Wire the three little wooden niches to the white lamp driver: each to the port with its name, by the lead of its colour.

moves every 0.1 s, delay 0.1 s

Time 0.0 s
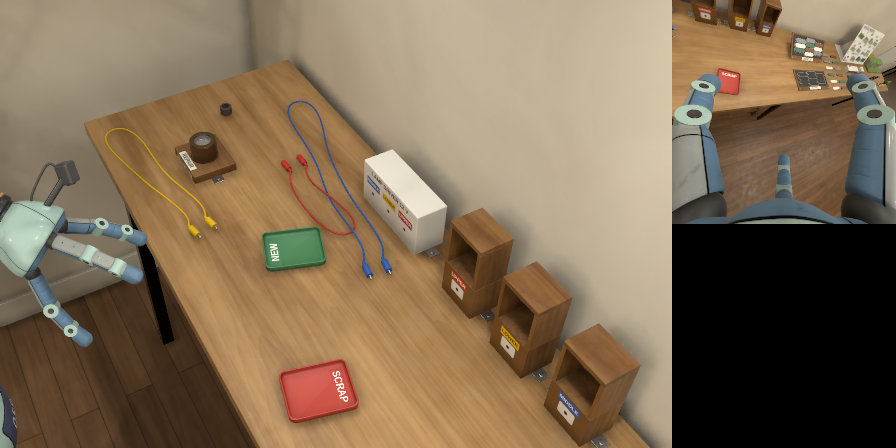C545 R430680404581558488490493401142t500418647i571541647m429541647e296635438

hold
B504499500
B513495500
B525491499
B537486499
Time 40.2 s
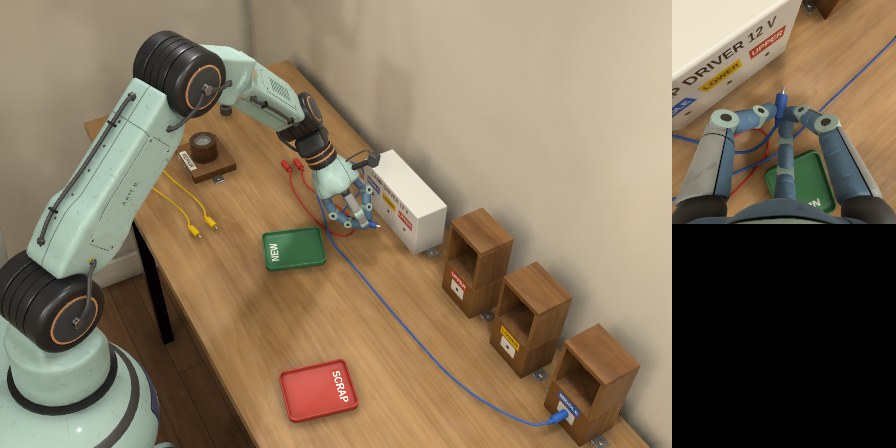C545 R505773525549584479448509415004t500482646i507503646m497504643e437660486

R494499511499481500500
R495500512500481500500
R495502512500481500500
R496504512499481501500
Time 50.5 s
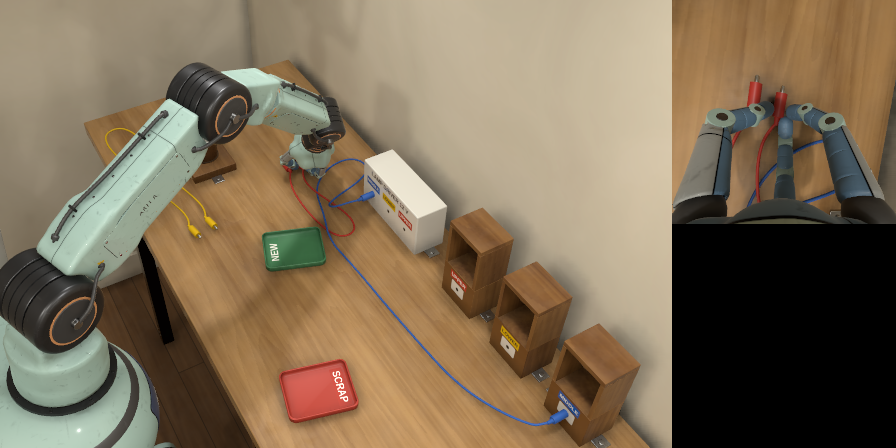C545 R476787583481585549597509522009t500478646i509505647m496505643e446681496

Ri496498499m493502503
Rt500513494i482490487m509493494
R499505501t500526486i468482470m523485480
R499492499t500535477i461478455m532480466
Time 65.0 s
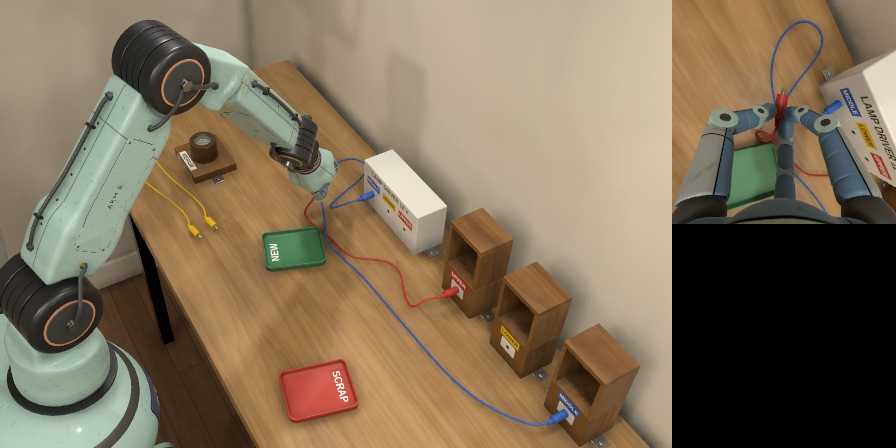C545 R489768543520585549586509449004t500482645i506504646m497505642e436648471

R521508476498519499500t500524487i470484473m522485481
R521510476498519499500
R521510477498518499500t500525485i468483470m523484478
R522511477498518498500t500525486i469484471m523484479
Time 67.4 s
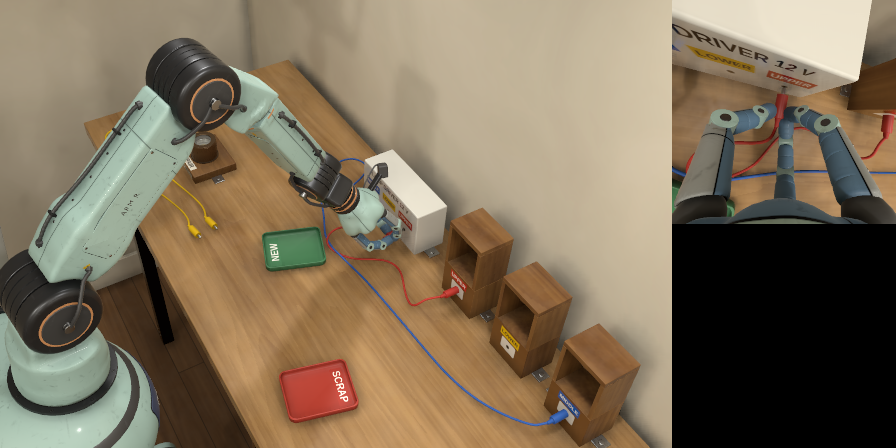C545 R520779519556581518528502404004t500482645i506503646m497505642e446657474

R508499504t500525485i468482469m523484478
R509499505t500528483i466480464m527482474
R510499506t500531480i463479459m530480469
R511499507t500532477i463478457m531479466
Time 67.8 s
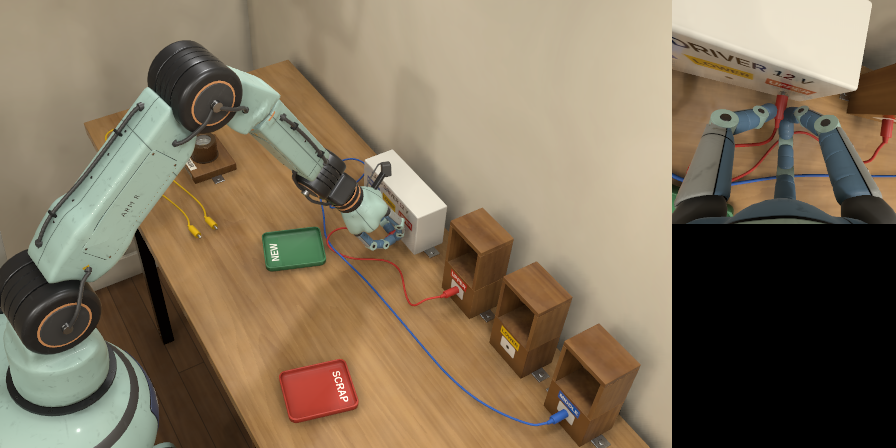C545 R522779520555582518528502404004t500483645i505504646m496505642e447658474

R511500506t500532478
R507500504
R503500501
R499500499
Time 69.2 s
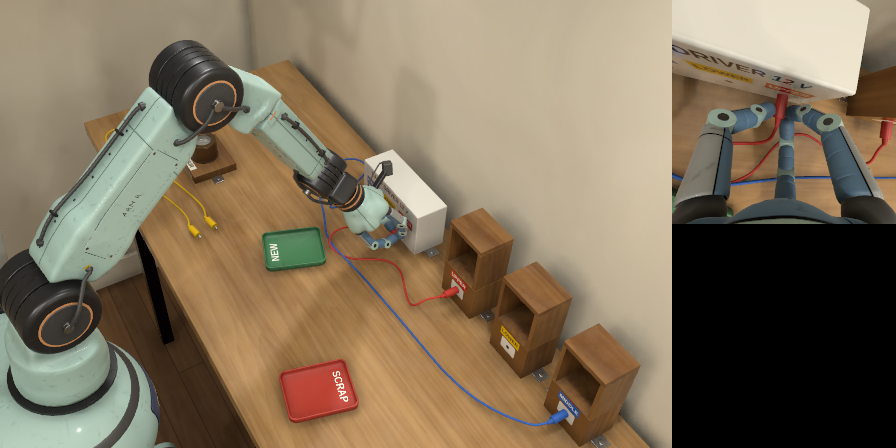C545 R522778520556581518528502404011t500479645i509506646m495507642e447658474

Rt500482501i519511500m479509503
Rt500490501m482508503
Rt500501501m490504503
Rm495502502
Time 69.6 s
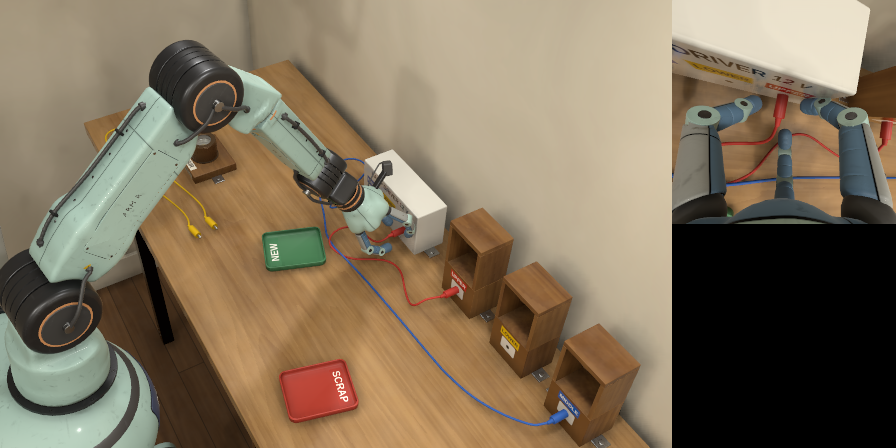C545 R522778520556581518528502404048t500466646i526516646m474516646e447658474

Ri503501501m497501501
hold
R500500500i503501501
R499500499
R497500498i504501501
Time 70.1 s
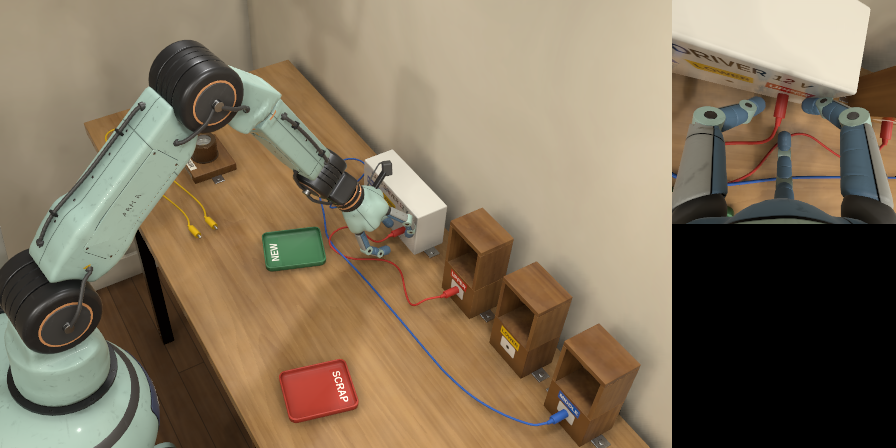C545 R522778520556581518528502404049t500467647i527516646m472517647e446658474

R494496496
R492492495i500500499
R491486495
R490480495500501501500i499500500
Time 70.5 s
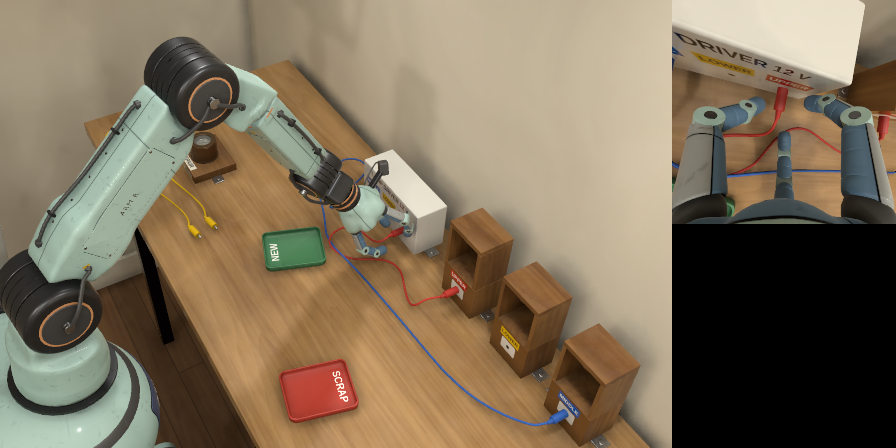C545 R519776518556581518528502404050t500467647i530517647m472517647e444654472

R485477495501502501500i499500500
R479479496501505501500
R472489501502510502500
R465499508503514503500
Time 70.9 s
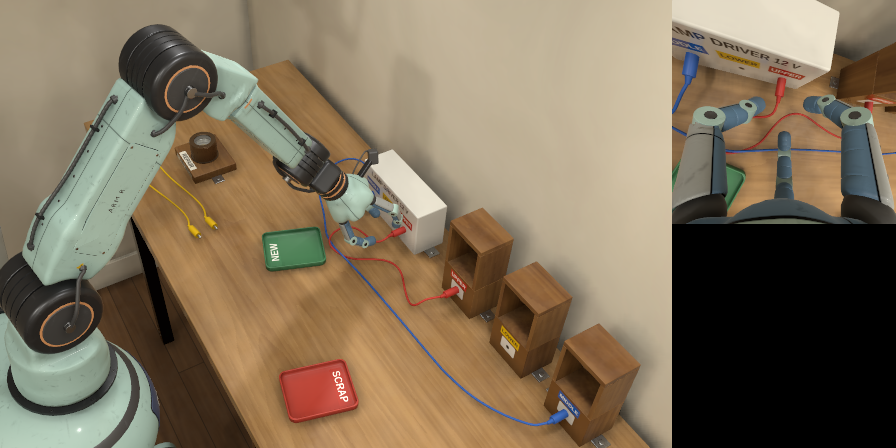C545 R510766517556582515520505402050t500467647i529517646m472517647e436647469

R462504511503517504500
R460505511503518504500
R459504511502518503500
R460503511502518502500
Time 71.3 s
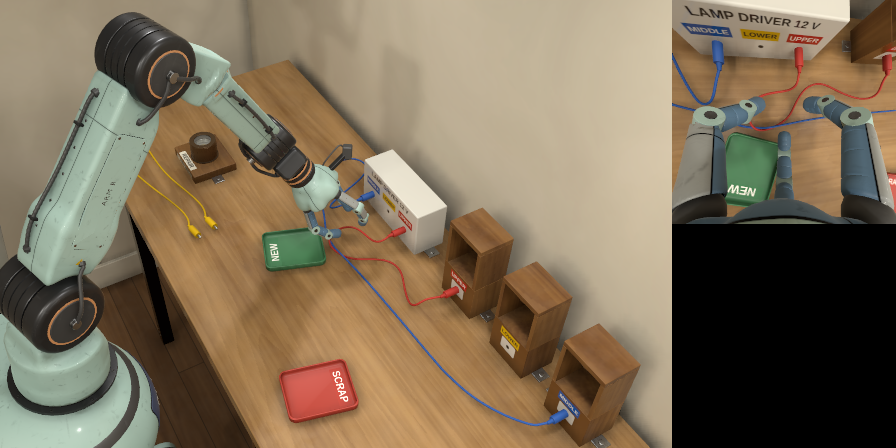C545 R495768521554584506497509400050t500467647i529517646m472517647e429646474

R460503511502518502500
R459502512502518502500
R459501512502519502500
R461501511502518502500
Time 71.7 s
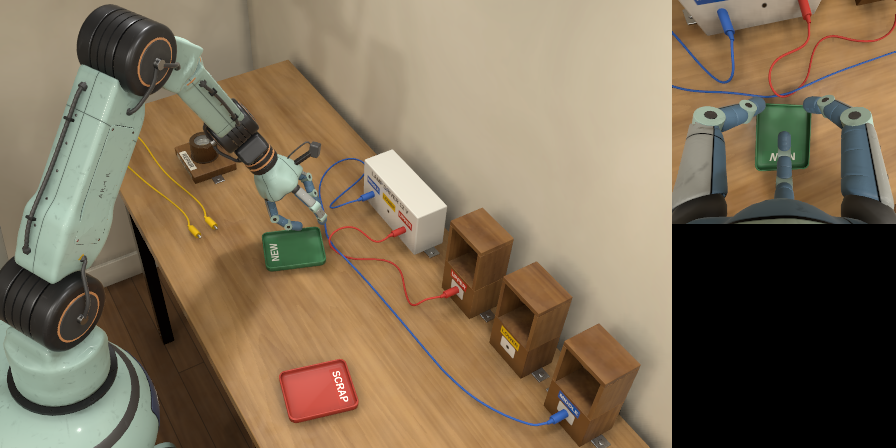C545 R477769525552585494470512405050t500467647i529517646m472517647e422646480

R461501511502518502500
R461501511501518501500
R462502511501518501500
R462503511501519501500
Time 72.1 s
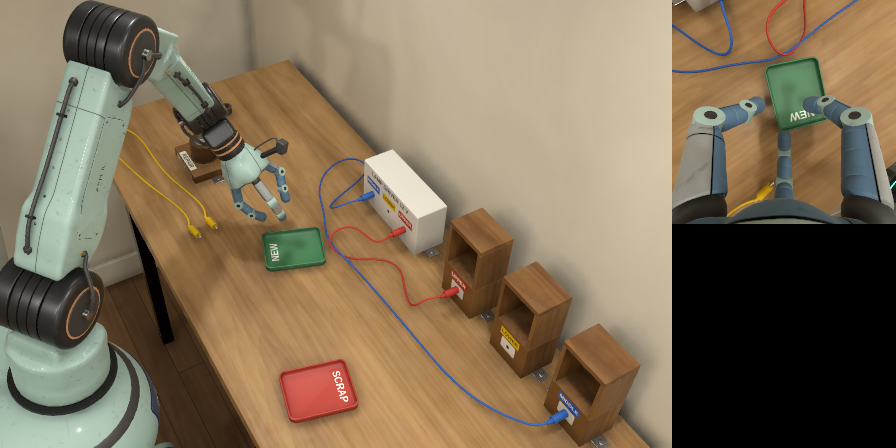C545 R457769530547586481442514420050t500467647i529517646m472517647e415648487

R463505511500519502500
R464506511499518502500
R465507510498518501500
R466509510498518501500
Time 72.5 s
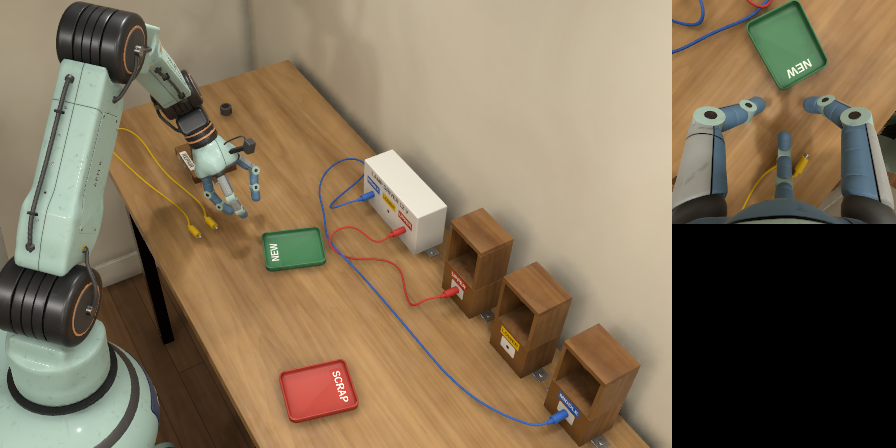C545 R440772534539586467421512439050t500467647i529517646m472517647e410654494

R469509509498516501500
R472508508498515501500
R477507507498513501500
R482506506499510501500
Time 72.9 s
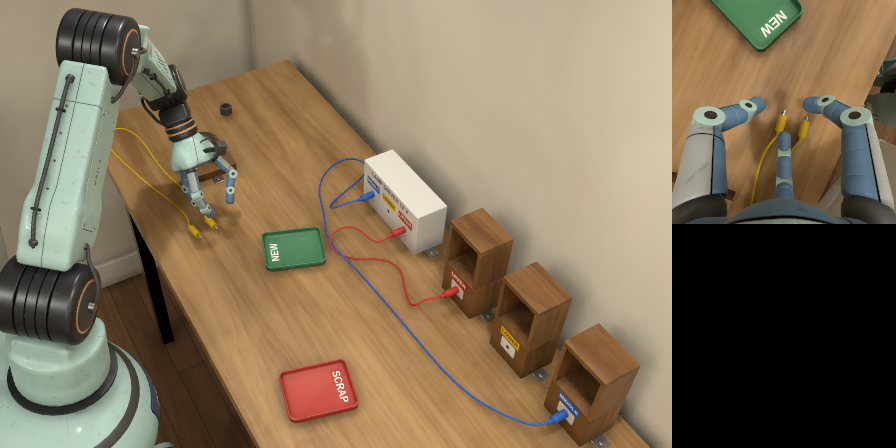C545 R429775537530585458411510456050t500467647i529517646m472517647e406660502

R491503503499505501500
R497501500
hold
hold
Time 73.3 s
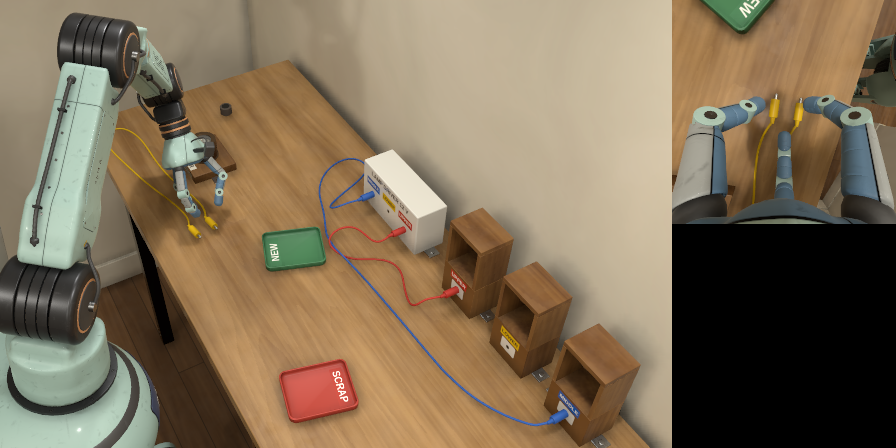C545 R425776538527585455408509462050t500467647i529517646m472517647e406662503

R501503500501499500500t500505500i496497500m504497500
R500507500501498500500
R500511500500498500500t500505500m505497500
R499513501500498500500t500505500i496498500m505497500
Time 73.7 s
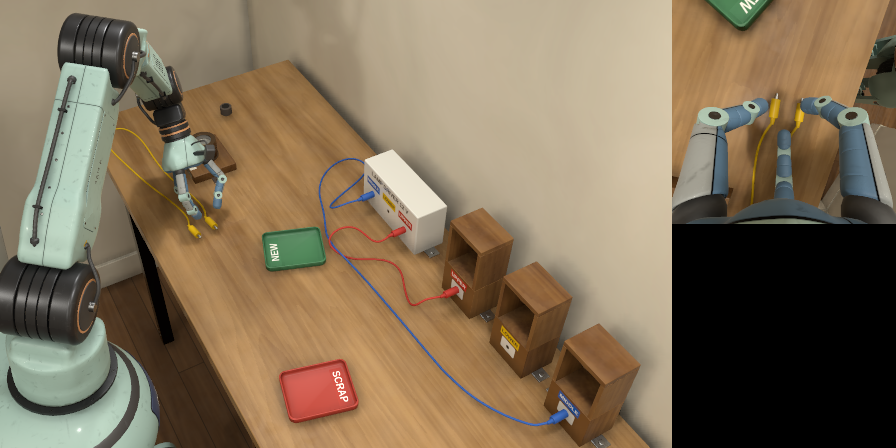C545 R425780538528585456409509460040t500473647i525514646m476514647e406663504

R500512501t500505500i496498500m505497500
R500511500501499500500t500505500i496498500m505497500
R500510500t500505500i496498500m505497500
R500509500t500505500i496498500m505497500
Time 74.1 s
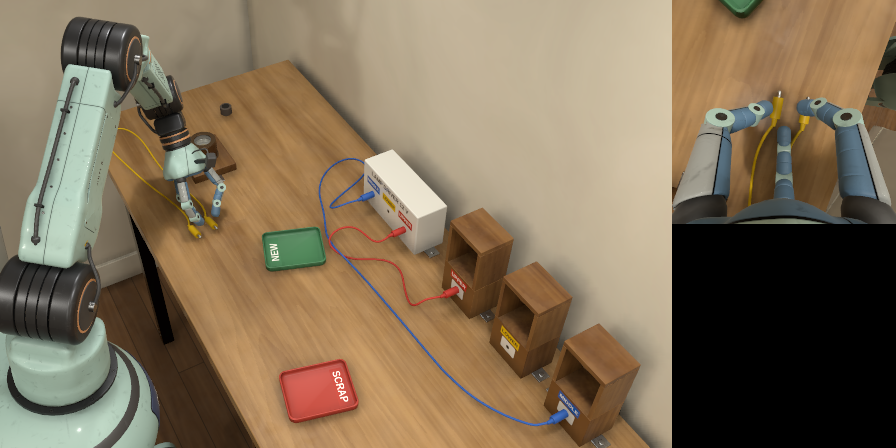C545 R425784538528586457409509459027t500479647i520512646m483510646e406666506

R500508500t500505500i496498500m504497500
R501508500t500505500i496498500m502498501
R501508499t500499500i496498500m501498502
R501509499t500499500i496497500m499499502
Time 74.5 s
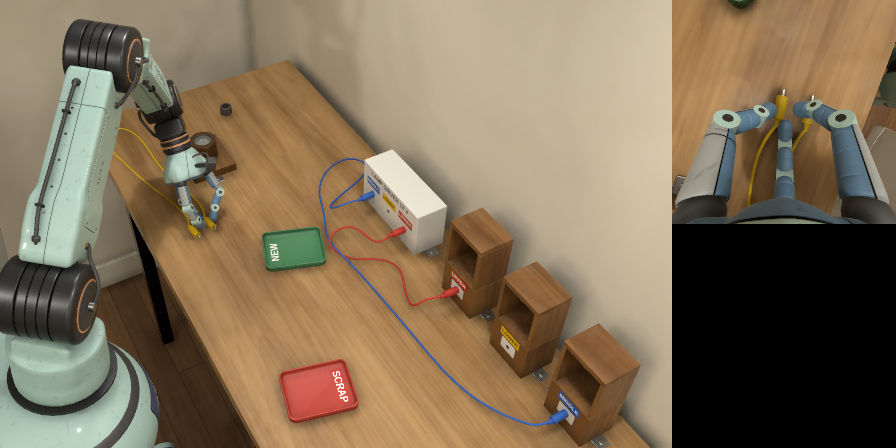C545 R425786539528586457409509459015t500480647i516509647m494506643e406667507

R500509498i496497500m496500503
R501509498i496497500m492502504
R501509499499500501500i496498500
Ri495498500
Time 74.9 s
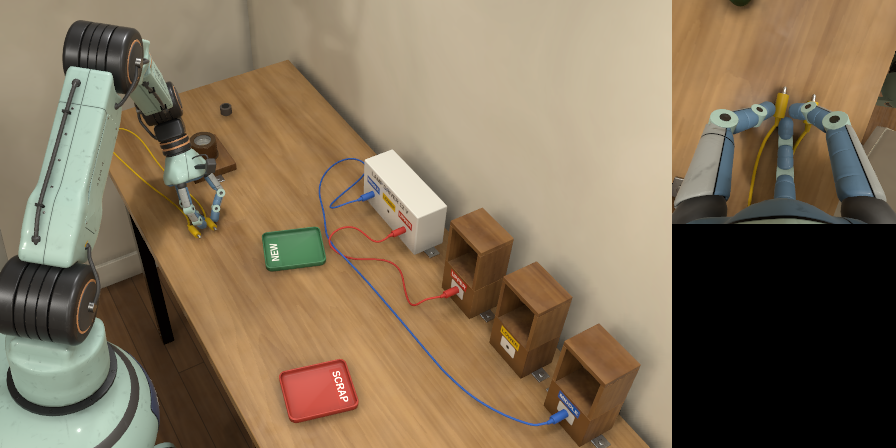C545 R425787539529586457409510459011t500480647i512507647m496505643e406668507

Ri495498500
Ri495497500
Ri495497500
Ri494497499
Rt500514494i482490488m508493495
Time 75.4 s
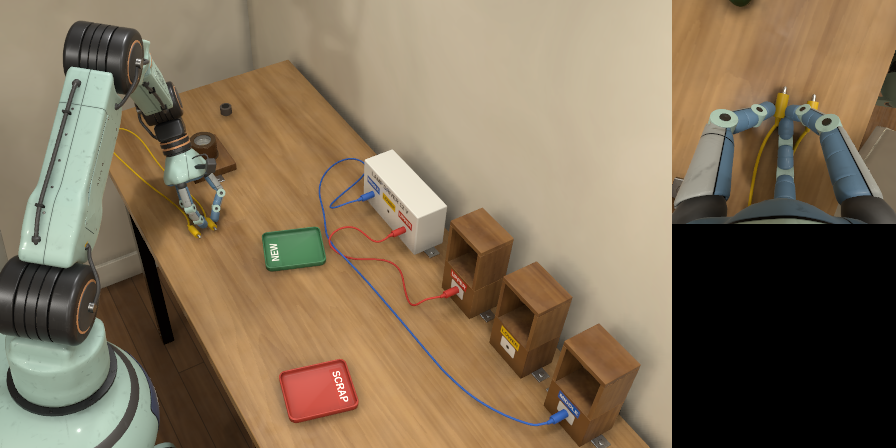C545 R425787539529586457409510459008t500480647i508505648m496505643e406668507

Rt500527485i468482470m522485481
R501506498t500536475i460477453m531479466
R501493498499499501500t500535476i462478455
R504479498500497501500i462478457
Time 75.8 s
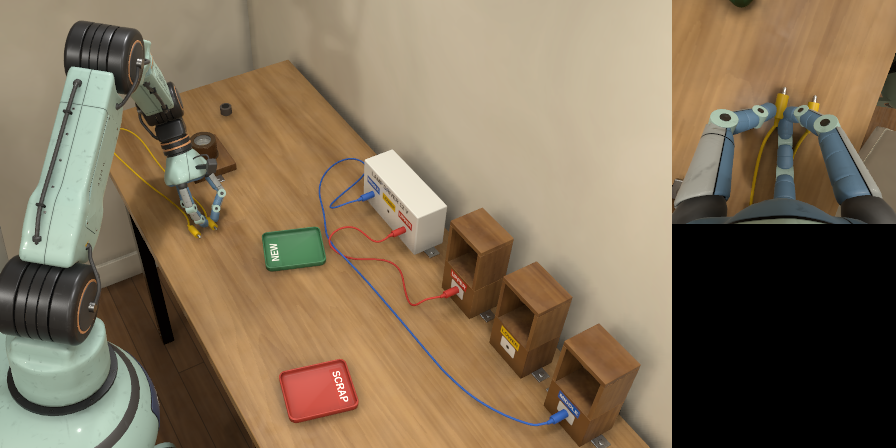C545 R425786538529585457410510459004t500483645i506504646m496505642e406667506

R515472500503492500500t500531480i464479460m529481470
R527474501504486500500t500526485i469481469m524484478
R533480502504483499500t500524487i471482472m522485481
R534486502504482499500
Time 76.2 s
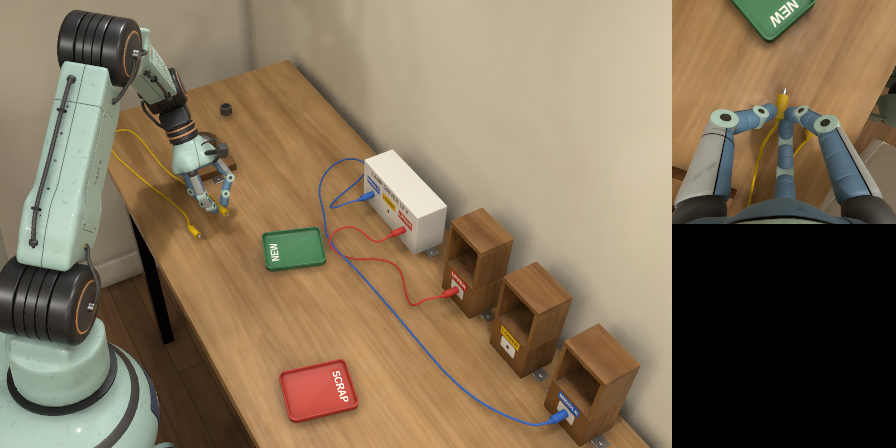C545 R437774539537588469420513441004t500482645i506504646m496505642e408657498

R534488502504482498500
R534488502504482498500t500526485i469481469m524484478
R535488503504481498500t500524486i471482472m522485480
R536488502503481497500
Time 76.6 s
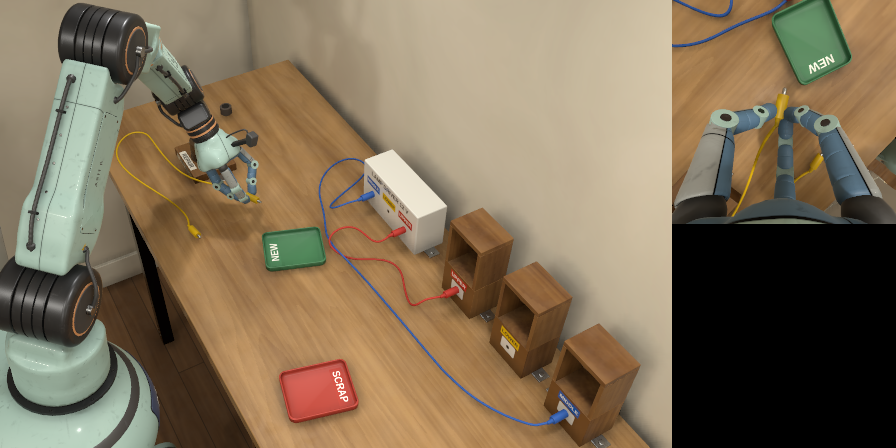C545 R453769541545588486440519422004t500482645i506504646m496505642e413651491

R535489501502482496500t500526485i469481469m524484478
R536490501502482496500t500529482i466480464m527482474
R536494499500482497500t500526485i469481469m524484478
R536498496499482497500t500524487i471482472m522485481
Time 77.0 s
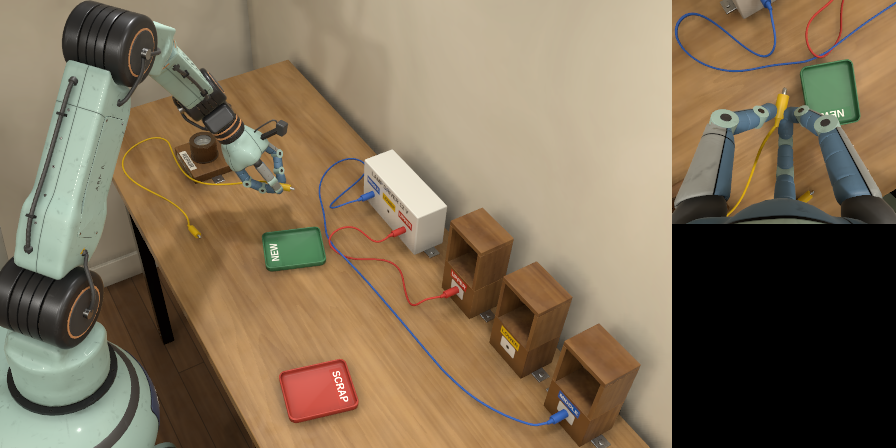C545 R469766541551586501465521409004t500482645i506504646m496505642e418648485

R537502493498481497500
R536505491497482497500t500526485i469481469m524484478
R536510488496482498500
R537514486495482498500t500524486i470482472m522485480
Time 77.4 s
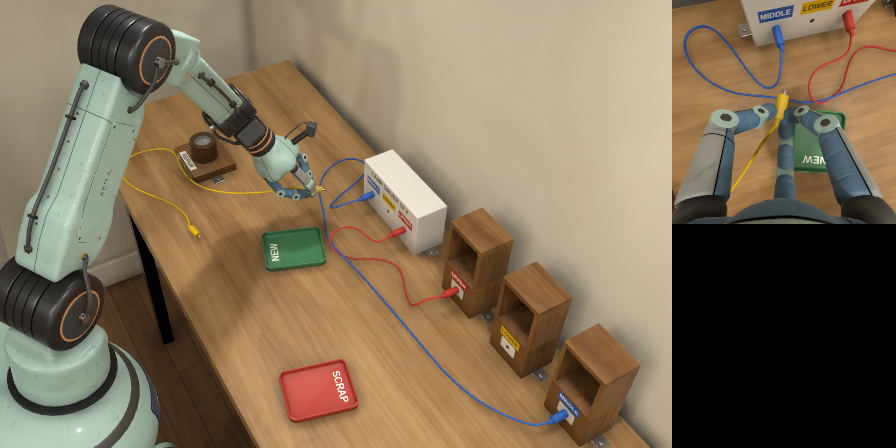C545 R485769537552585511492517402004t500482645i506504646m496505642e425648481

R537515485495482498500t500526485i469481469m524484478
R536516484495482498500
R533515485495483499500t500529482i466479464m527482474
R531513487496485499500t500524487i471482472m522485481
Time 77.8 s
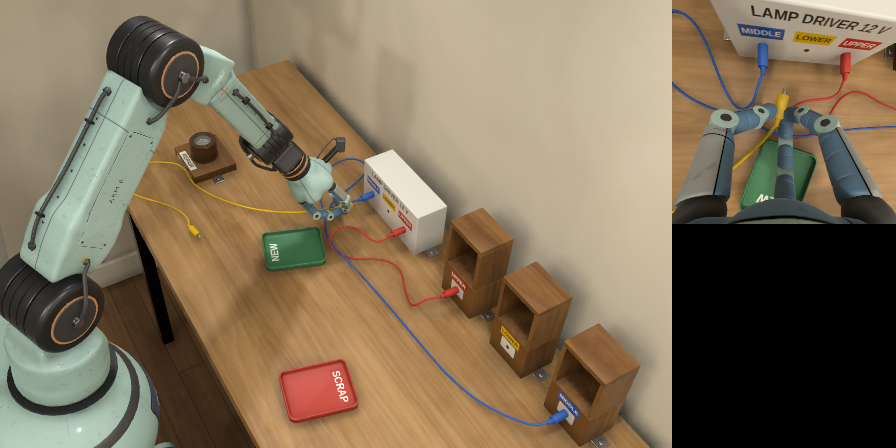C545 R499775532550585517515511402004t500482645i506504646m496505642e435652478

R526511489497488499500
R520508491498491499500
R511504496499495499500
R504501499
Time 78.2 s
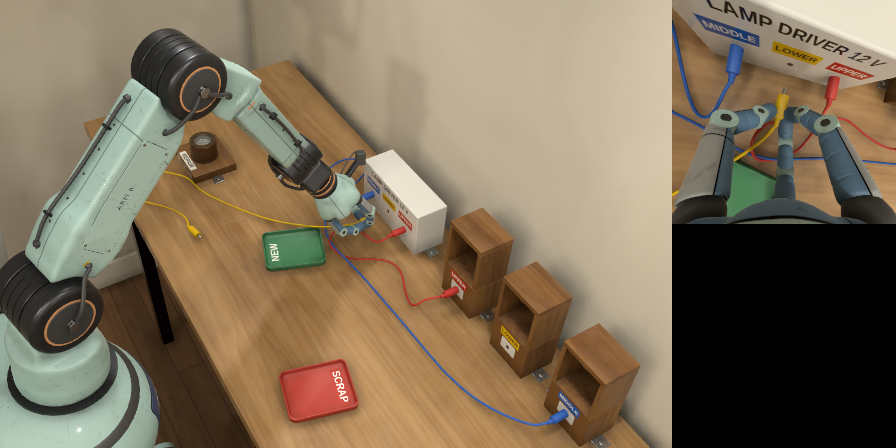C545 R508779528549585521529507405004t500482646i506504646m496505642e441655477

hold
hold
R503499503500499499500
R506499505500498498500
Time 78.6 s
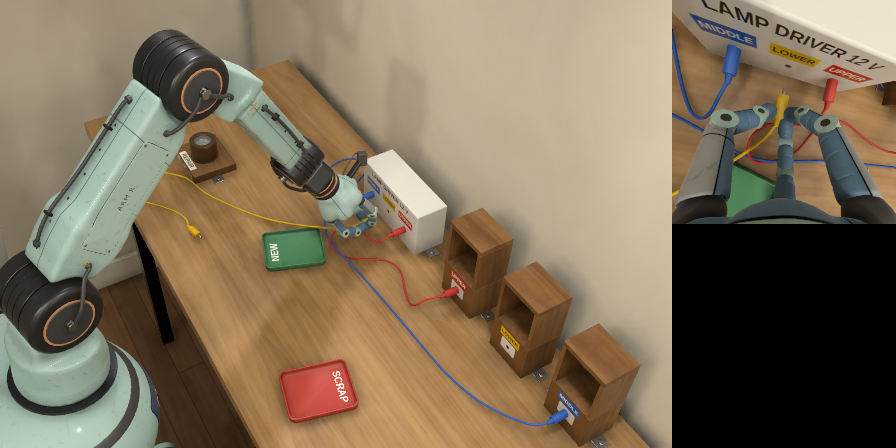C545 R509779529549584522530507405004t500482646i506504646m496505642e441656477

R508500506
R508500505501499499500
R507500504
R505499503
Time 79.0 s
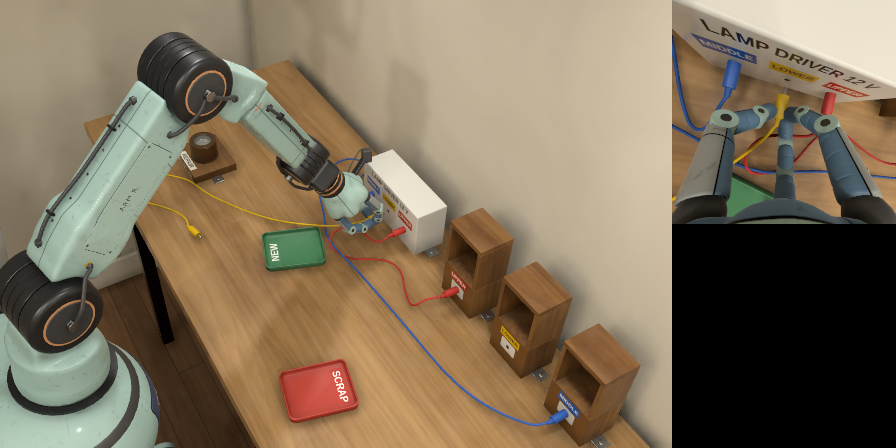C545 R512779531550583523532507405004t500482646i506504646m496505642e443657477

R504499503
R504500503
R505500503
R506500503
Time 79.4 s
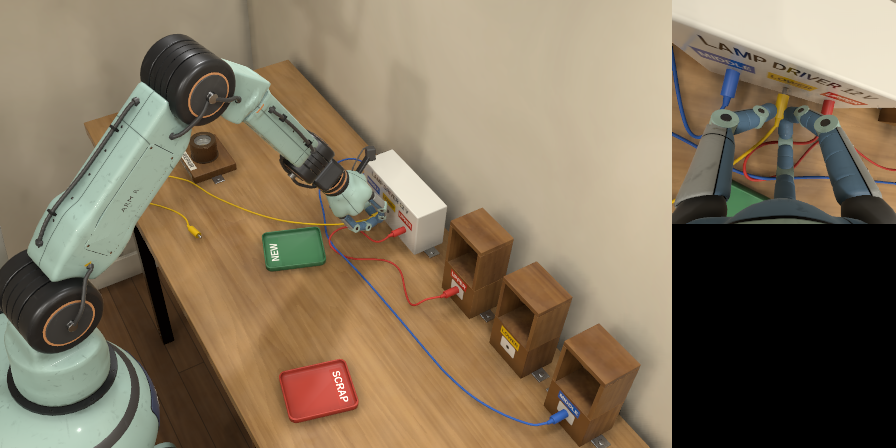C545 R514779532550584523532507405004t500482646i506504646m496505642e443658478

R508499504t500526485i469481469m524484478
R509500505t500529482i466479464m527482473
R510500506t500531479i464477458m530480468
R510500506t500533478i463477456m531480466
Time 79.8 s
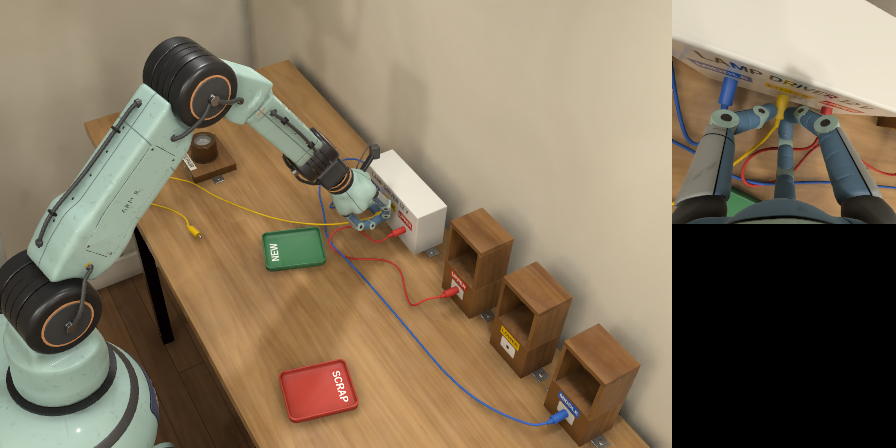C545 R515779533550584523532507405004t500483645i505504646m496505642e444659478

Rt500533477i463477457
R508500504
R504500501
R499500499
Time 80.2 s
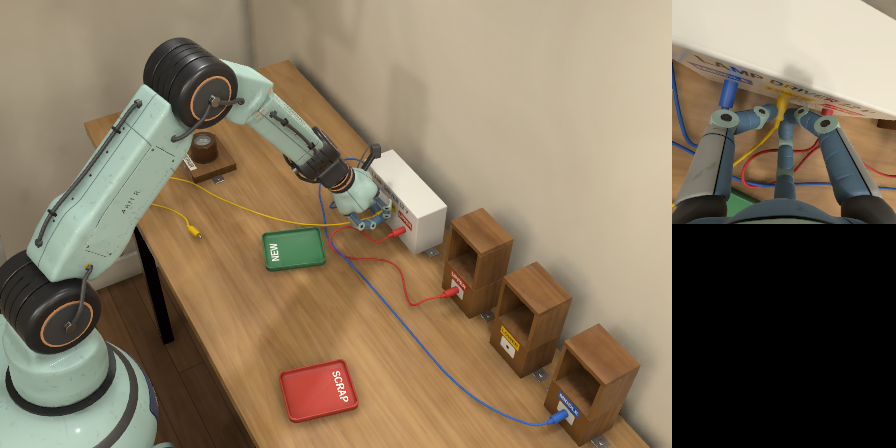C545 R515779533550584523532507406004t500483645i505505646m496505642e444659478

R499500499
hold
Rt500529481i466479463m528481472
hold
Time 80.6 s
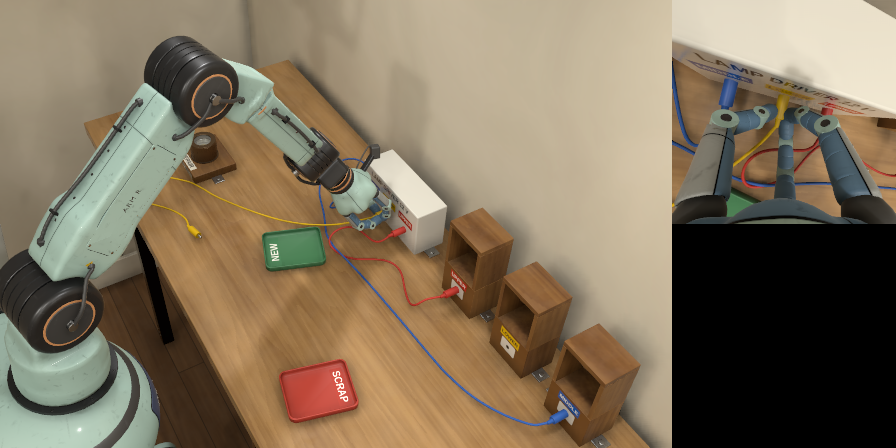C545 R515779533550583523532507405005t500483645i505505646m496505642e444659478

Rt500521489i474484478m520486484
Rt500507497i490494494m508495495
Rt500499500i501500500m499500500
Rt500497499i502501499m497502500
Rt500496499i503502499m496503500
Rt500482501i520511500m482509503
Rt500482501i520511500m481509503
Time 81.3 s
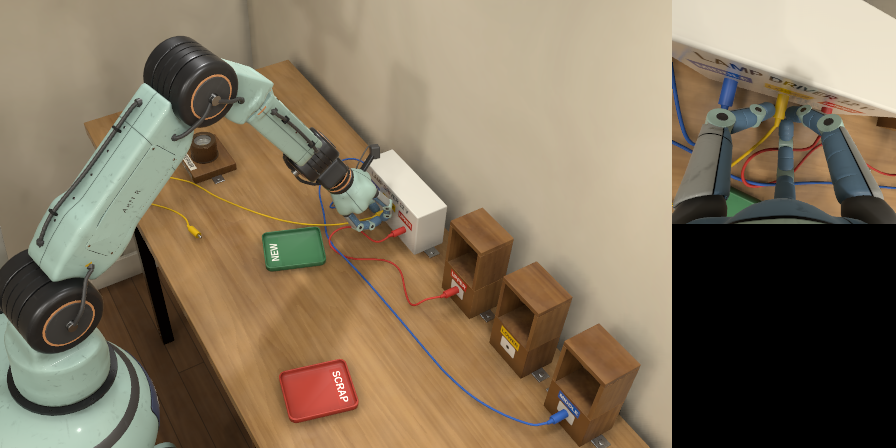C545 R515779533550583523532507405018t500475645i511508646m490509643e444659478

Rt500490501m483507503
Rt500501501i508504500m490504502
Ri507502500
Rt500502500i508502501m497501501
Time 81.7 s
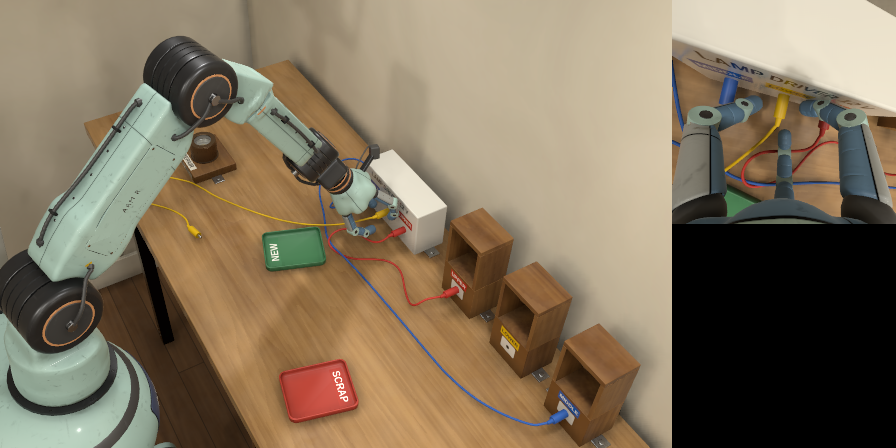C545 R515779533550583523532507405046t500467647i524516646m473516646e444659478

Ri508502501
R500500499i509502502
R499500499i510501502
R498500498
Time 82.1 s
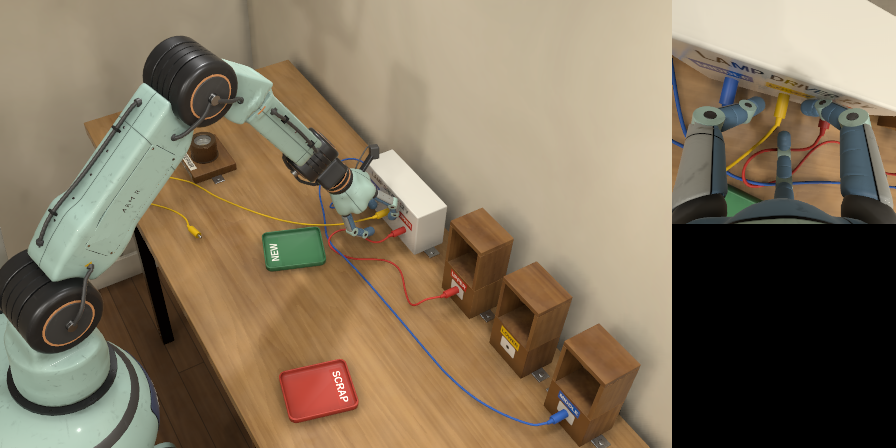C545 R515778533550583523531507405048t500467646i526517646m472516647e444659478

R496496497i509500501
R493492496
R491485495
R489480494i497500500
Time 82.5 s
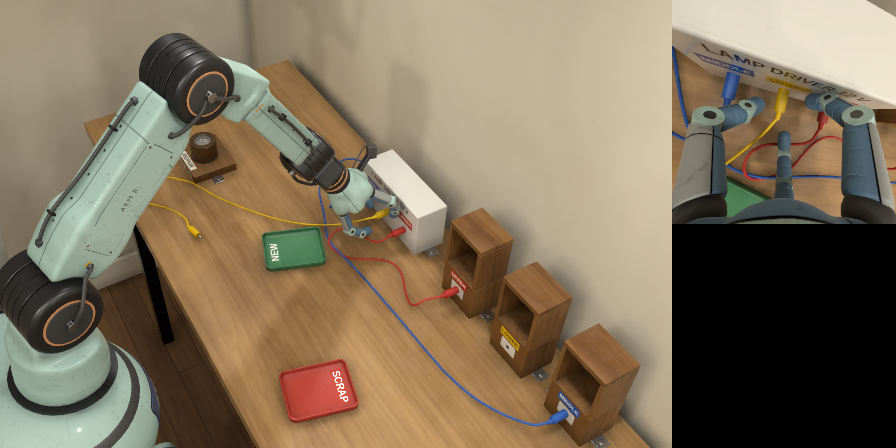C545 R512776531550583523532507405053t500467646i534517647m472516647e441655476

R485478494500502501500i494500499
R479479494500505502500
R472488497501511503500
R466498500502515505500
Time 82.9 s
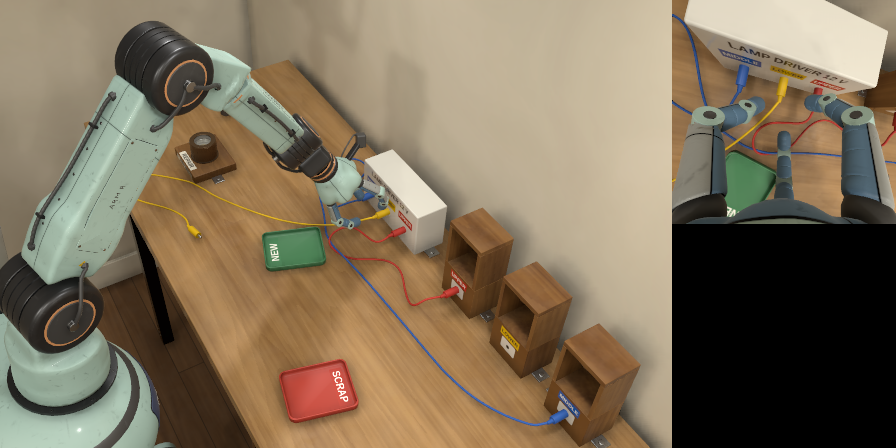C545 R503766529550584520523509403050t500467646i530517647m472516647e434648473

R464504502502517506500
R463504502501518505500
R462504502501519505500
R462503503501519504500
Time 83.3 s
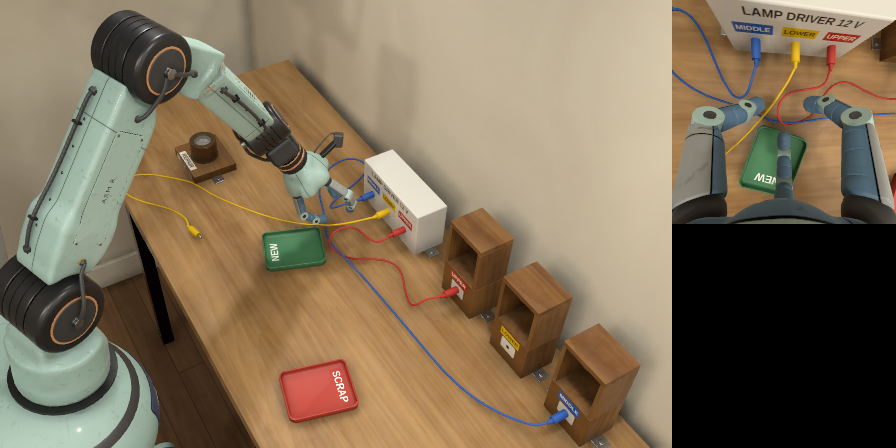C545 R487768529547588509496512401050t500467646i529517646m472516647e427646475

R462502502501519504500
R461502503501518504500
R461501503500518503500
R461501502500519502500
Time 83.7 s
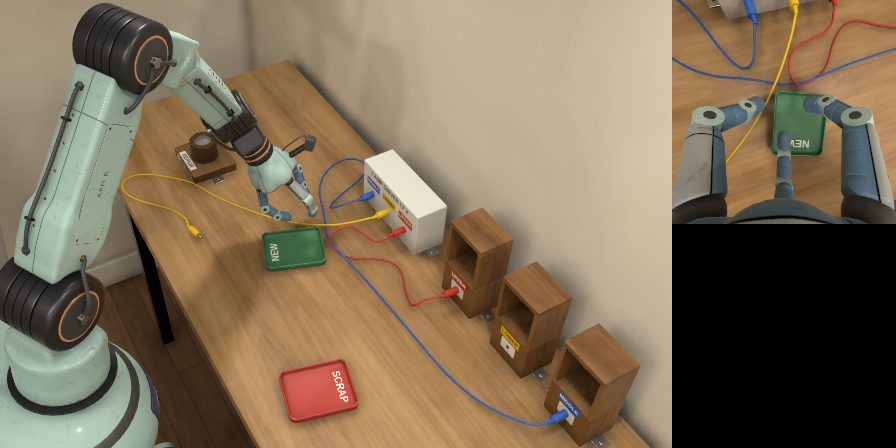C545 R472769530544590499471513405050t500467646i529517646m472516647e421645479

R461501503500519502500
R461501503500518502500
R460502503499518501500
R461502502498519501500
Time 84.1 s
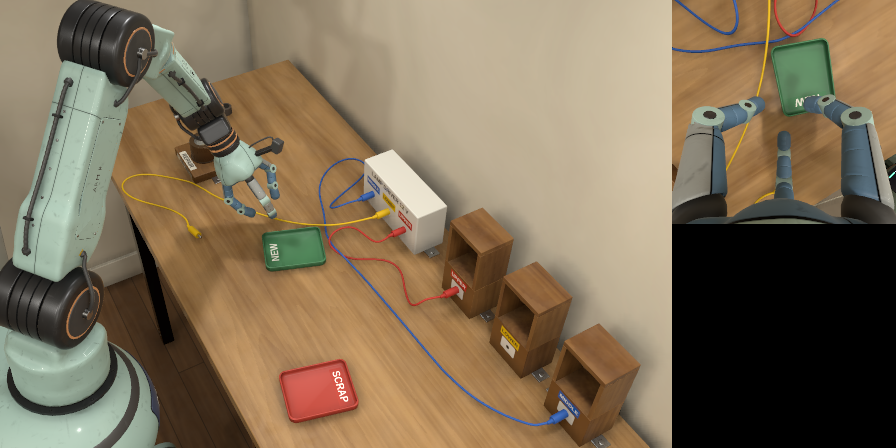C545 R452769530540590485443512419050t500467646i529517646m472516647e414646484

R461503503498519501500
R461505503498519500500
R462507503497518499500
R463509502496518499500
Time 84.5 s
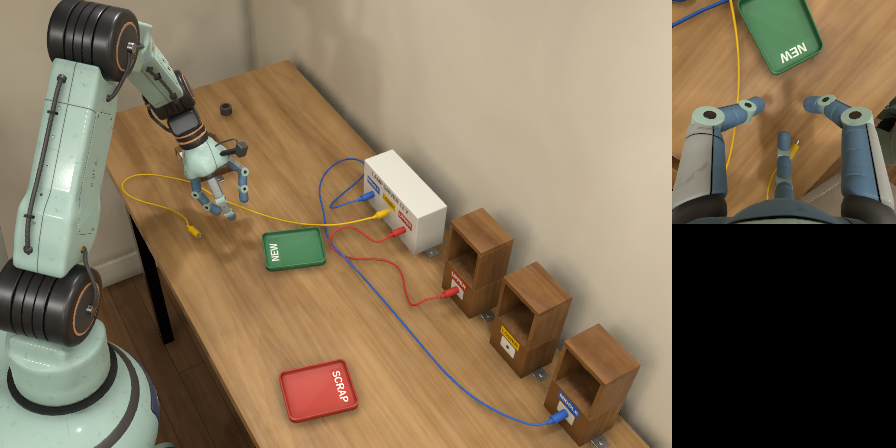C545 R434771531535589471422510438050t500467646i529517646m472516647e408650491

R465510503496517499500
R469510503496515499500
R475508502496512499500
R480506501497510499500
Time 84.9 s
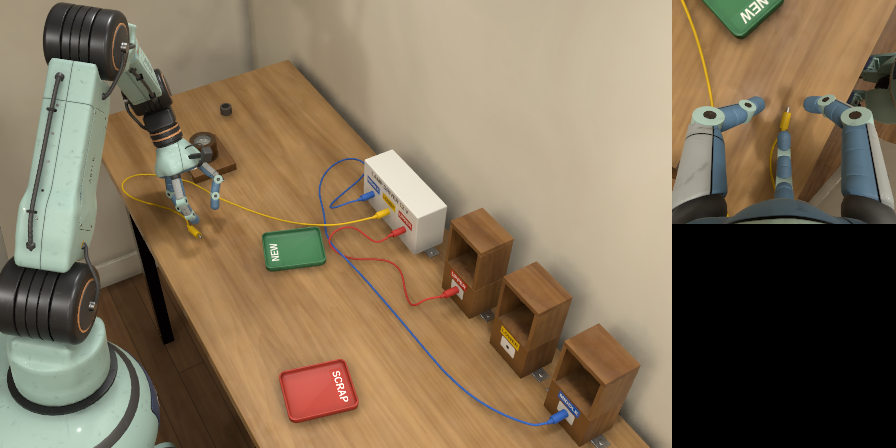C545 R421774532529587459411509455050t500467646i529517646m472516647e403656498

R489503500
R496501500500502500500
hold
hold
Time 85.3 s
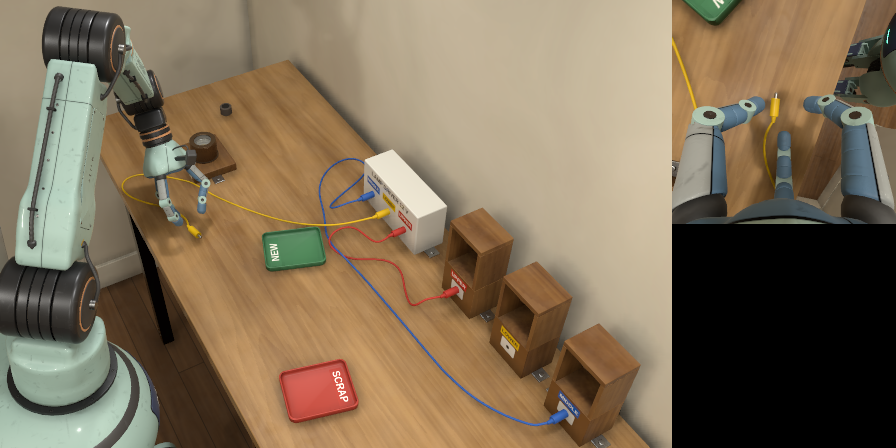C545 R417776532527585456408509461050t500467646i529517646m472516647e402657500

R500504500500497500500t500505500i496498500m505497500
R500508499500495500500
R500511499500495500500i496498500
R500512499500495500500t500505500i496498500m505497500
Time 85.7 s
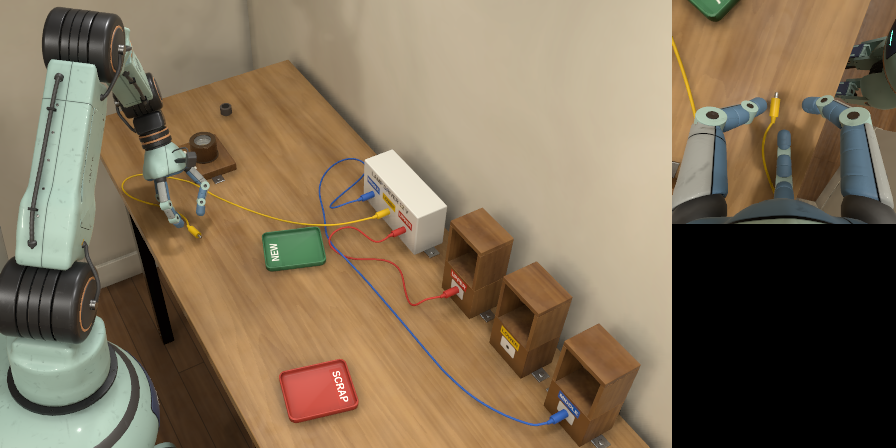C545 R417778531529585457410509457042t500471646i526515646m476514647e402659501

R500513500500496500500i496498500m505497500
R500512500t500504500i496498500m505497500
R500511500t500505500i496497500m505497500
R500509500i496497500m505497500
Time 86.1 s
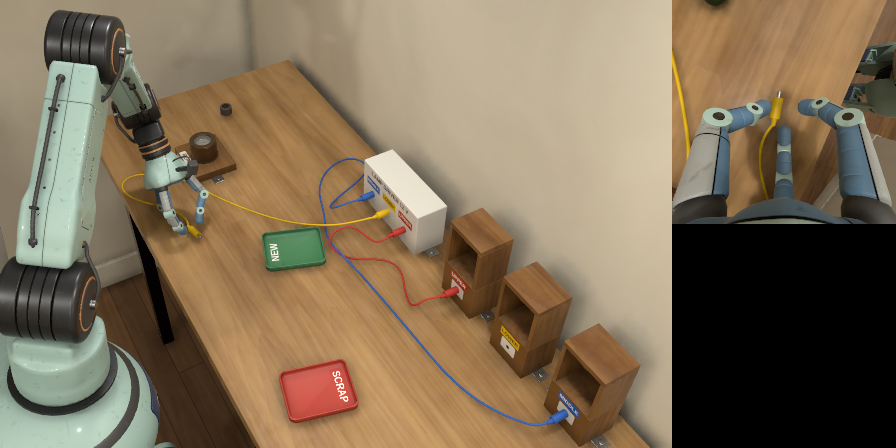C545 R417784531531585458412509453030t500477646i521513646m482511647e401661503

R500507500t500504500i496497500m505497500
R500507500t500505500i496498500m503498501
R501508499t500499500i496498500m501498501
R501509499t500499500i496498500m500499502
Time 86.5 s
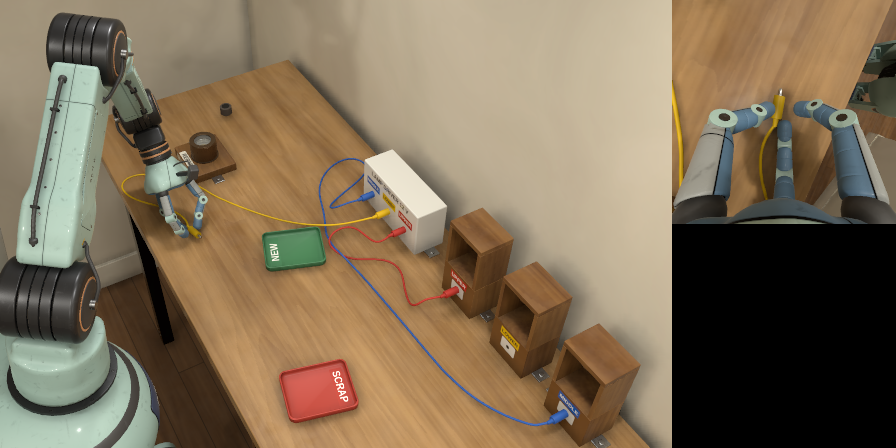C545 R417786532531586459412509453016t500480647i517510647m493506644e401663504

R501508499i496498500m494501503
R501508499i496498500
R501508499i496497500
R501508499499500501500t500499500i496497500
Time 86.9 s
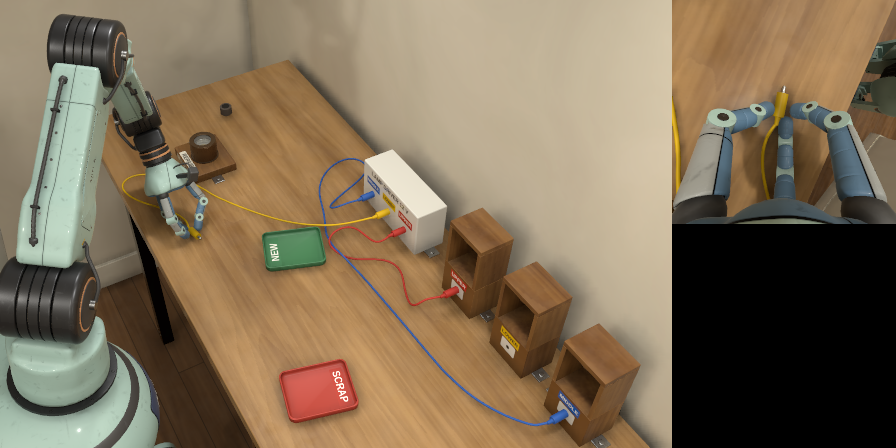C545 R417787531532585459412510453012t500479646i513508647m496505642e401663505

Ri496497500
Rt500499501i495498500
Rt500498501i495498500
Ri494497499
Rt500504499i491495495m499499501
